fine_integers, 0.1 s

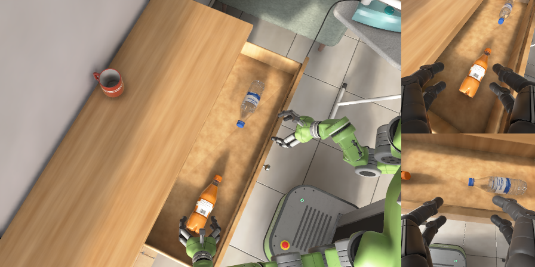R 436 -156 939, 69 2 -73, 12 -99 9, 80, tips 18 -48 147, 18 48 147, -18 48 147, -18 -48 147. L 564 305 995, 38 -66 -65, -89 -44 -7, 78, tips 18 47 147, 18 -47 147, -18 -47 147, -18 47 147. Camera 516 465 2359, 12 -31 -94, -90 -43 2
43598,-15573,93912,28751,2274,11494,7953,1826,-4792,14700,1842,4760,14672,-1842,4794,14663,-1842,-4796,14694,56361,30547,99490,21485,-13810,10365,7824,1817,4714,14666,1842,-4710,14688,-1842,-4712,14657,-1842,4676,14655

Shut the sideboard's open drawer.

40720,-13964,91988,29035,626,11806,8007,1827,-4785,14703,1842,4785,14673,-1842,4798,14666,-1842,-4785,14699,56372,30513,99495,21496,-13811,10372,7831,1817,4733,14666,1842,-4798,14673,-1842,-4680,14657,-1842,4693,14655
